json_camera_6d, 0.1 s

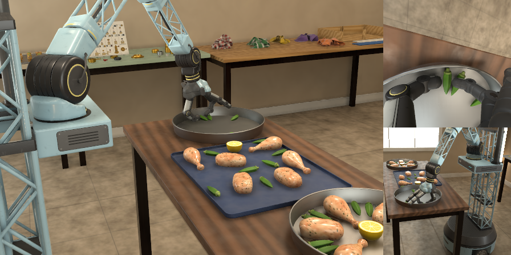R 47 -44 2021, 23 88 42, 83 -40 38, 21, tips 0 -23 158, 30 125 157, 0 21 160, -30 123 158. Base. Camera 604, -3 -95 -31
{"arm": {"position": [0.047, -0.044, 2.021], "rotation": [-0.504, -0.261, 0.823, 0.833, -0.397, 0.385], "gripper": 0.021, "thumb": [0.000, -0.023, 0.158], "index": [0.030, 0.125, 0.157], "middle": [0.000, 0.021, 0.160], "ring": [-0.030, 0.123, 0.158]}, "base": [0.000, 0.000, 0.000]}

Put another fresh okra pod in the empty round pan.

{"arm": {"position": [0.047, -0.056, 2.016], "rotation": [-0.508, -0.260, 0.821, 0.831, -0.398, 0.388], "gripper": 0.021, "thumb": [0.000, -0.023, 0.158], "index": [0.030, 0.124, 0.157], "middle": [0.000, 0.020, 0.160], "ring": [-0.030, 0.124, 0.157]}, "base": [0.000, 0.000, 0.000]}
